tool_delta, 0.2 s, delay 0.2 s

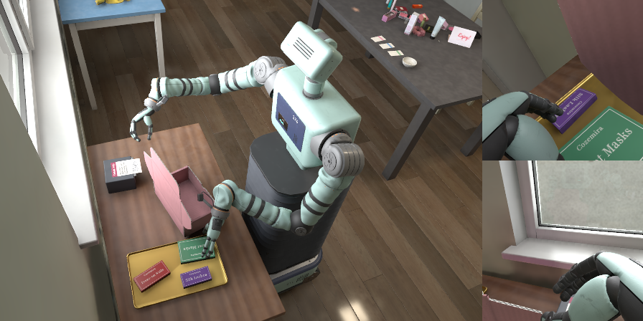R -278 1062 1008, 21 71 -68, -96 0 -29, 24, tips 12 21 104, 17 57 105, 4 57 105. L -29 1238 679, -34 94 -8, -6 7 100, 81, tips 13 10 103, 18 -88 104, 3 -89 105. Base. Camera 1302, 6 75 65, 100 -8 0

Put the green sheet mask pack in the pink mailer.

R500500500t501499500i500500500m500500500 L512501535505498488500t500507496i500493496m500493496 B500500500
